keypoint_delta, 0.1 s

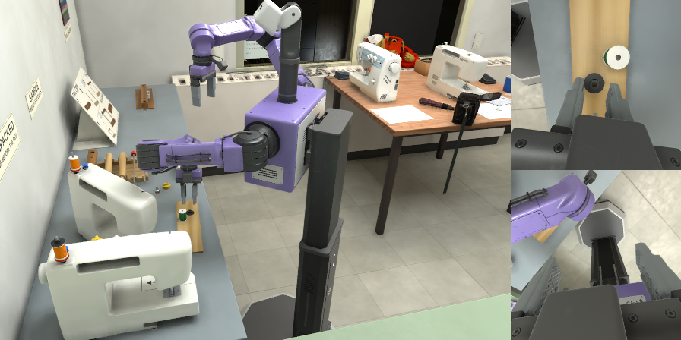R -173 528 1445, 0 100 0, 40 0 92, 94. L -237 911 1362, 0 94 -33, -100 0 0, 30. Base. Camera 973, 1 49 87, 100 -2 0

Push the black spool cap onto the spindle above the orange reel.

R500500500 L500506499500500499500500499 B500500500
